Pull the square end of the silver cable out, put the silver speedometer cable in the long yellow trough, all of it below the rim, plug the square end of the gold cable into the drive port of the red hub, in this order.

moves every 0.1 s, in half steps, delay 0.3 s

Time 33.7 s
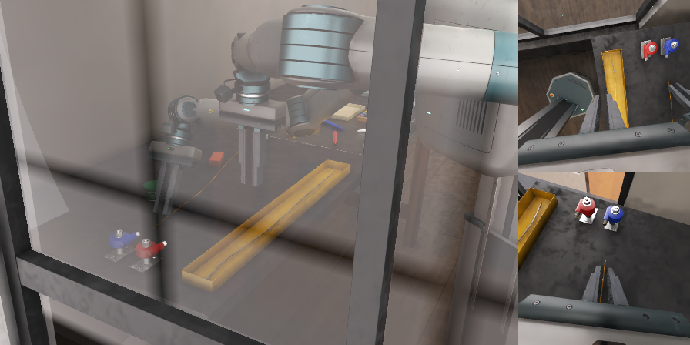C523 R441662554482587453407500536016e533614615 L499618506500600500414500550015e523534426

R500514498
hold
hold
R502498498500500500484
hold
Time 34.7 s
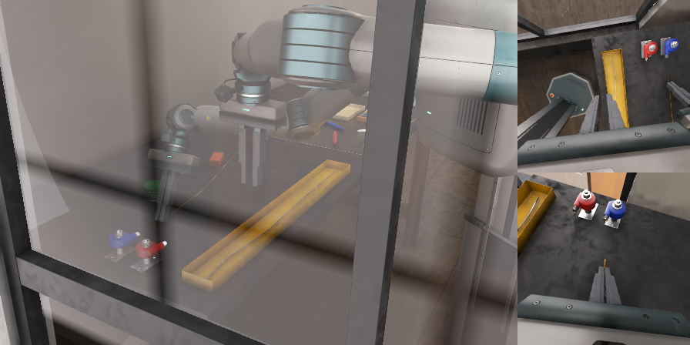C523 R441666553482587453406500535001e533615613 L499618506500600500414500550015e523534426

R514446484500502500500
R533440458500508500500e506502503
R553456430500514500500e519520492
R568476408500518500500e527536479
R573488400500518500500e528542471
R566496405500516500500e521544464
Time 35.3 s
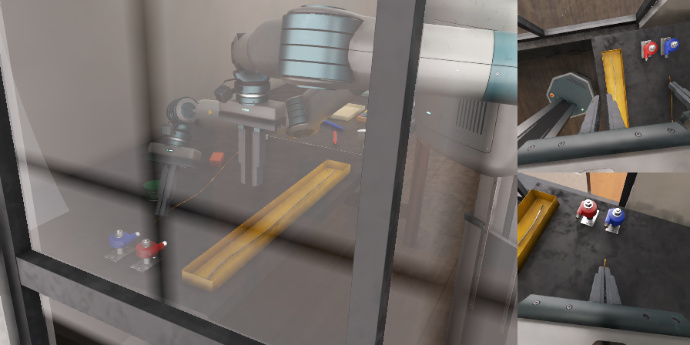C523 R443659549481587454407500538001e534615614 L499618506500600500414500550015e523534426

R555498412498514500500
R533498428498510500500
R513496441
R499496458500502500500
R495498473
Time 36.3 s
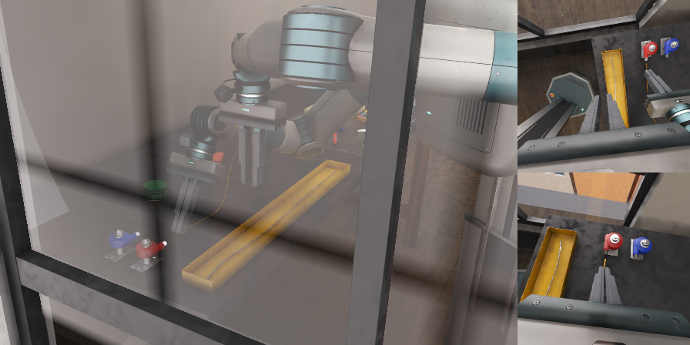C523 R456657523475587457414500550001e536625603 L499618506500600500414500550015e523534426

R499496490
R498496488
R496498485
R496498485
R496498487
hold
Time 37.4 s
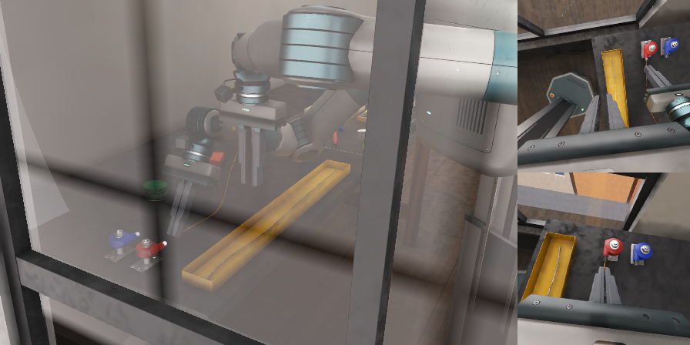C523 R454657519475587457413500550001e533626600 L499618506500600500414500550015e523534426

R501498494
R497498490
R496498485
R496498485
R496498485
hold
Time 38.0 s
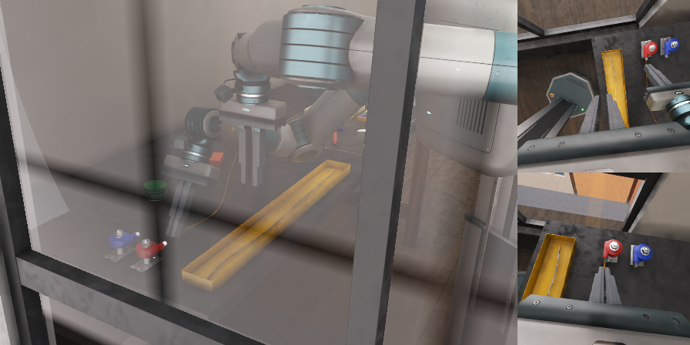C523 R453657518475587457414500550001e532626599 L499618506500600500414500550015e523534426

R501496494
R504496500
R506496503
R505496505
hold
hold
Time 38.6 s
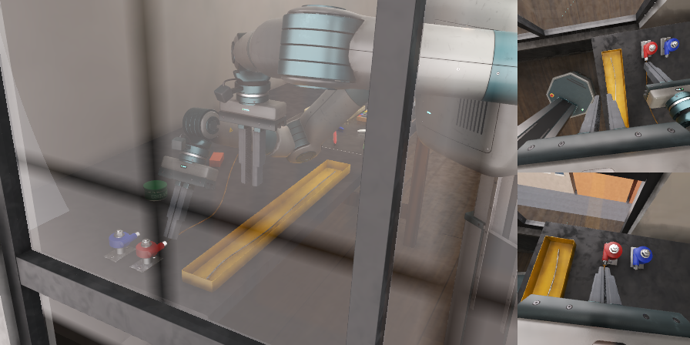C523 R453657517475587457414500550001e531626598 L499618506500600500414500550015e523534426

hold
R504496500
hold
hold
R504496500500500500515
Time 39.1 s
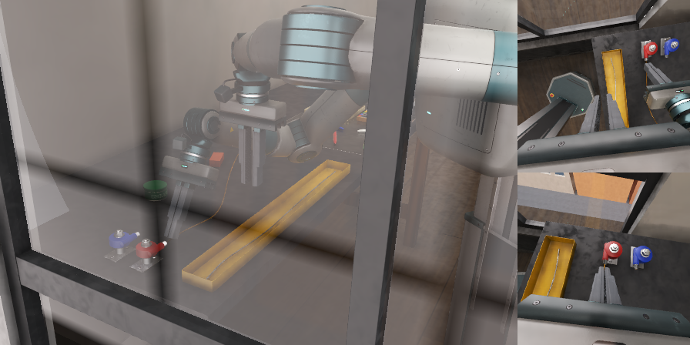C523 R453657518475587457413500550001e532626598 L499618506500600500414500550015e523534426

hold
hold
hold
R502480502
R501448508
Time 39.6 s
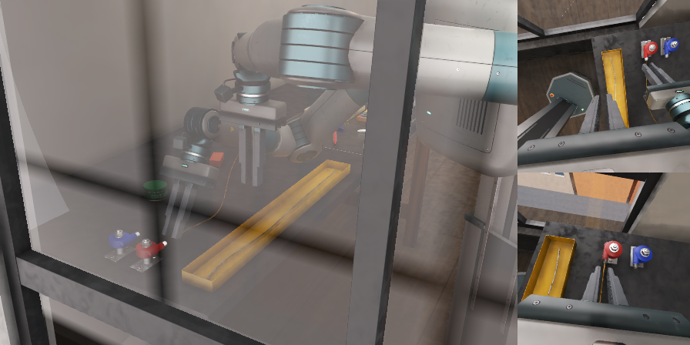C523 R453657518475587457414500550016e532626599 L499618506500600500414500550015e523534426

R497412522e470470514
R489388539e461458521
R486384549
R484390548
R487416539
R493446525
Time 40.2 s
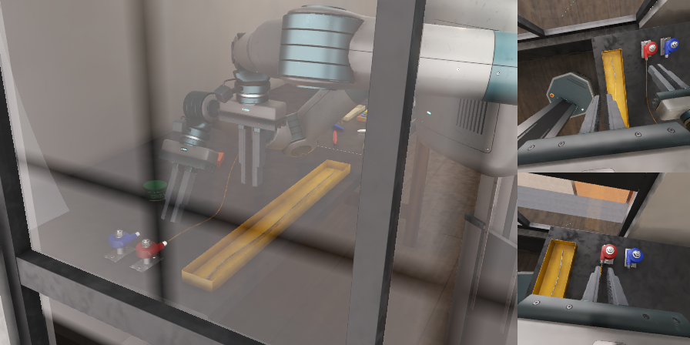C523 R452643522475586457414500550016e526619602 L499618506500600500414500550015e523534426

hold
hold
R502496498
hold
hold
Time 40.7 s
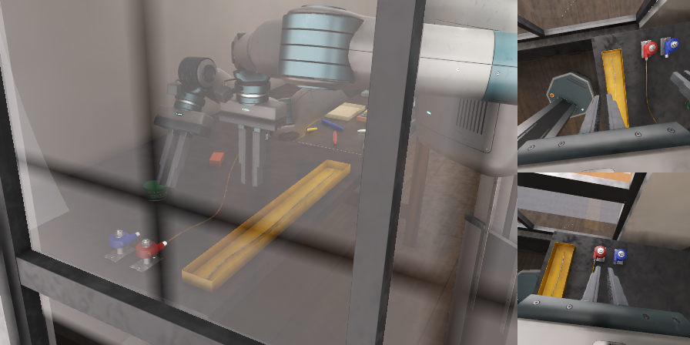C523 R450630529475587457414500550016e522613606 L499618506500600500414500550015e523534426

R508520487
R511542473
R517570458
R520584450e529550465
R520592452e535552464
R519592462e536548470
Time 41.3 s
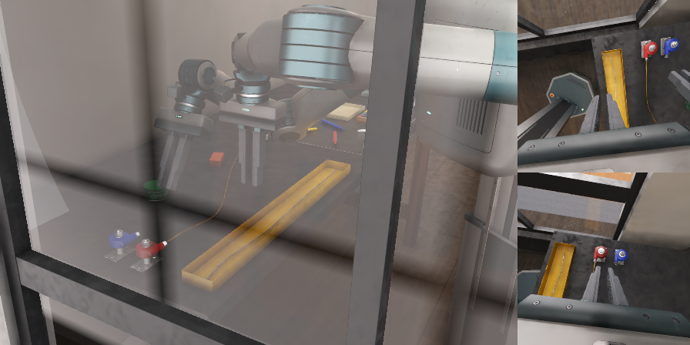C523 R450634526475587457413500550016e524616604 L499618506500600500414500550015e523534426

R511578477
R507562489
R504542497
R504532499
R502518498
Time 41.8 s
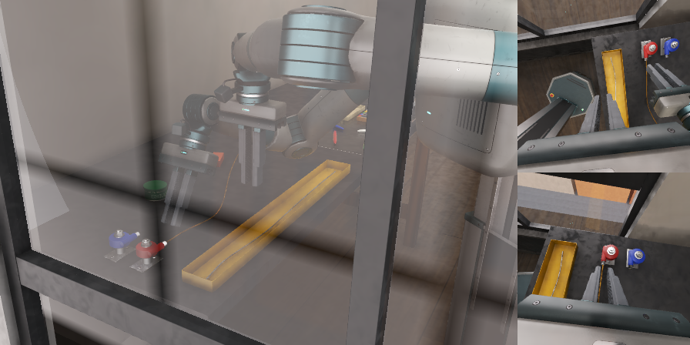C523 R453653518475587457413500550016e531625599 L499618506500600500414500550015e523534426

hold
hold
R502498498500500500484
hold
hold
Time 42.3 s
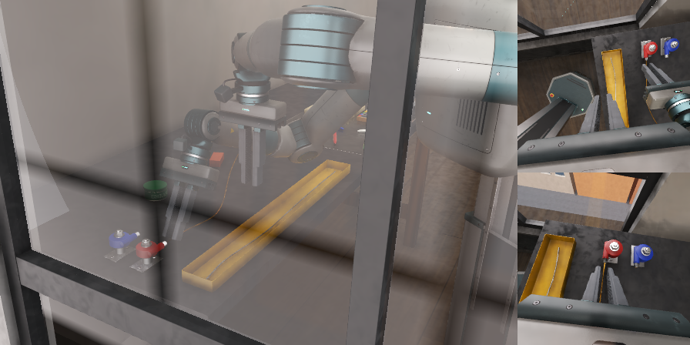C523 R453658518475587457413500550016e532626599 L499618506500600500414500550015e523534426

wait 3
R500498496
R499498492
R497498490
R497498490
hold
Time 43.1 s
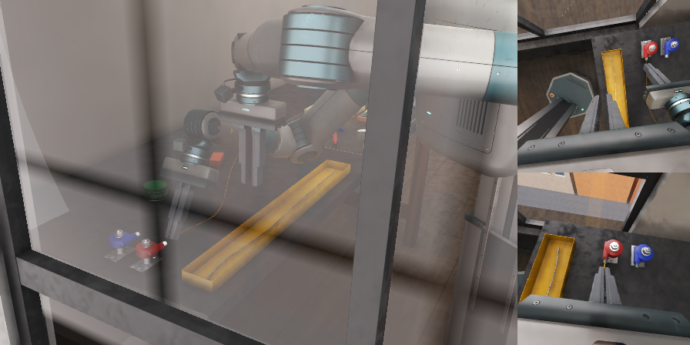C523 R453658518475587457413500550001e532626598 L499618506500600500414500550015e523534426

hold
L502498498
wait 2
R502498496
R504498500
hold
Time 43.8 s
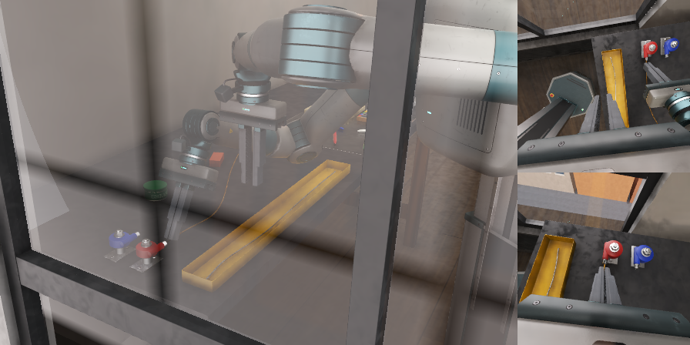C523 R453658517476587457414500550001e531626597 L499618507500600500414500550015e523534426

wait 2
L504498499
R504498499
hold
R504498499500500500515
hold
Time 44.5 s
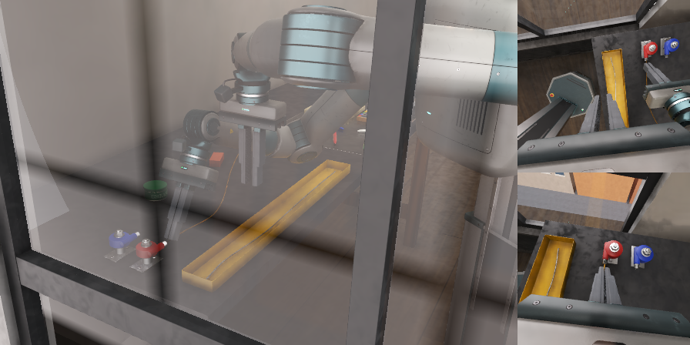C523 R453658517475587457414500550001e532626598 L499618506500600500414500550015e523534426

hold
R502496500
R501478504 L502498500
R501446510
R495412522e470470514
R489388537e461456521
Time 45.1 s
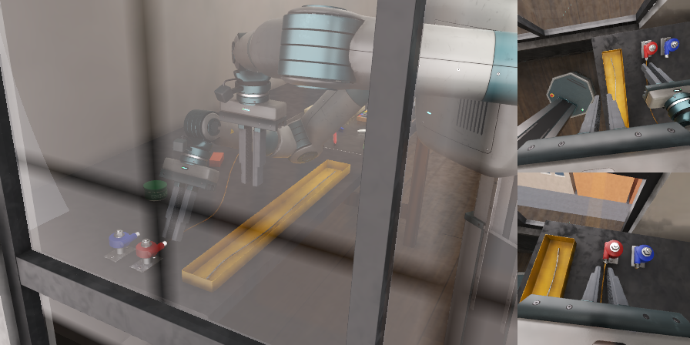C523 R453658518475587457414500550016e532626598 L499618506500600500414500550015e523534426

R484384548e458448527
R484390550e460448529
R487416541
R493446523
R499474510
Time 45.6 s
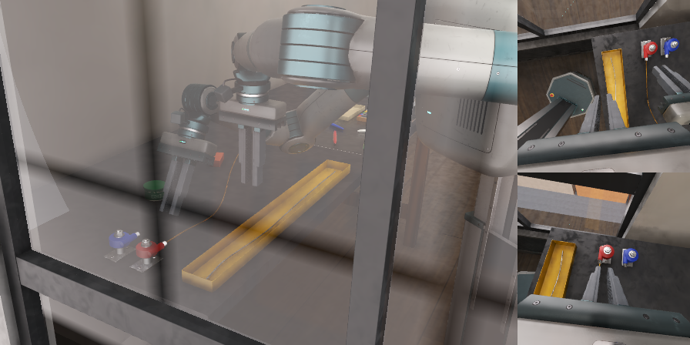C523 R451639524475587457414500550016e525617604 L499618506500600500414500550015e523534426

hold
hold
hold
R502498498
hold
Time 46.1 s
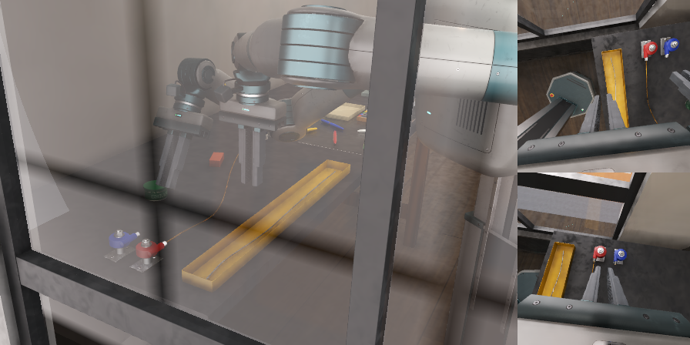C523 R449631529475587457414500550016e523614605 L499618506500600500414500550015e523534426

hold
hold
hold
hold
hold
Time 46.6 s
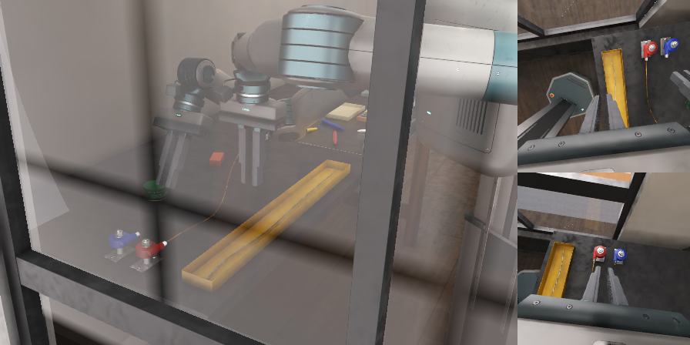C523 R449631529475587457414500550016e523614605 L499618506500600500414500550015e523534426

hold
hold
hold
hold
hold
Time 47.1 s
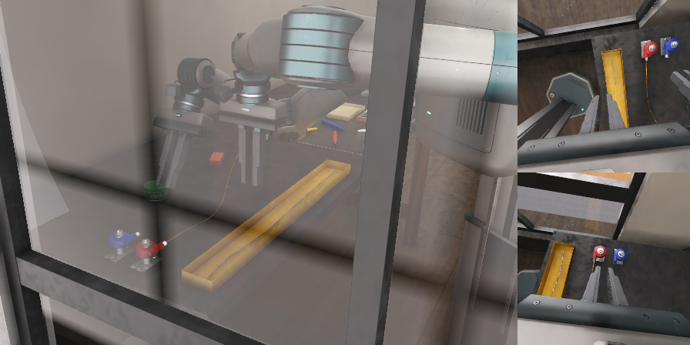C523 R449631529475587457414500550016e523614605 L499618506500600500414500550015e523534426

done
